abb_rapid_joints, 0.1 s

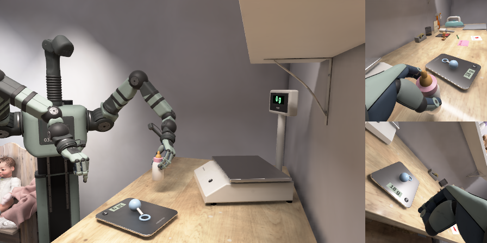R joints 131 2 53 108 38 22 -9, 526 59 115, 24 9 -97, 89 38 26, 0, tips 18 37 67, 14 40 105, 5 37 62, -9 34 56. L joints 144 23 -42 107 -59 -6 0, 491 341 119, 9 -63 -77, -99 -17 2, 38, tips 13 -13 104, 20 -63 105, 6 -65 105, -8 -35 48. Torso joints 709. Camera 1393 -48 415, -87 48 -12, 48 87 1
T_ROB_R: MoveAbsJ [131.3,2.3,53.2,107.6,38.1,21.7,-8.8], vmax, fine, tool0;
T_ROB_R: g_MoveTo 0.0;
T_ROB_R: Set_thumb [18.0,36.9,67.5];
T_ROB_R: Set_index [14.4,40.4,104.7];
T_ROB_R: Set_middle [5.2,36.8,62.3];
T_ROB_R: Set_ring [-8.7,33.7,55.7];
T_ROB_L: MoveAbsJ [144.0,23.1,-42.2,107.2,-59.3,-6.5,-0.1], vmax, fine, tool0;
T_ROB_L: g_MoveTo 38.0;
T_ROB_L: Set_thumb [13.0,-13.4,104.4];
T_ROB_L: Set_index [19.8,-62.7,104.9];
T_ROB_L: Set_middle [5.6,-65.4,105.5];
T_ROB_L: Set_ring [-8.4,-35.3,47.7];
Set_torso [709.3];

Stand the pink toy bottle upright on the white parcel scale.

T_ROB_R: MoveAbsJ [131.3,2.4,53.2,107.7,38.0,21.8,-8.8], vmax, fine, tool0;
T_ROB_R: Set_thumb [18.0,36.8,67.4];
T_ROB_R: Set_index [13.8,40.1,104.6];
T_ROB_R: Set_middle [5.2,36.5,62.4];
T_ROB_R: Set_ring [-8.8,33.4,56.1];
T_ROB_L: MoveAbsJ [145.9,23.8,-43.9,104.2,-55.2,-4.0,7.4], vmax, fine, tool0;
T_ROB_L: g_MoveTo 22.9;
T_ROB_L: Set_thumb [14.9,-37.1,98.5];
T_ROB_L: Set_index [18.9,-53.9,103.2];
T_ROB_L: Set_middle [4.4,-51.6,101.7];
T_ROB_L: Set_ring [-8.4,-35.1,47.8];
